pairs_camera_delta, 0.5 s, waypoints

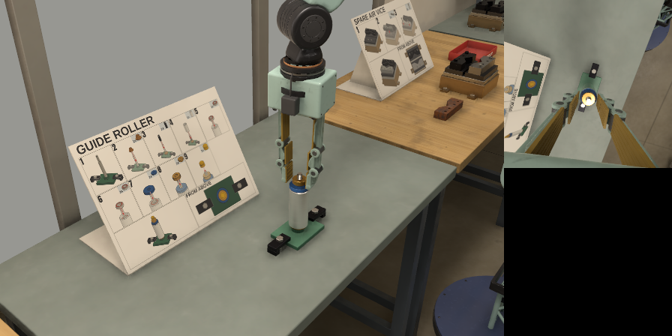R 105 12 1235, 2 85 52, 86 25 -44, 46. Camera 816, -1 -86 -52

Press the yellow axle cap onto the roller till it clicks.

position x=+1 y=-50 z=-6 rotation rx=-0.4 ry=-18.3 rz=-8.7 grip=-6
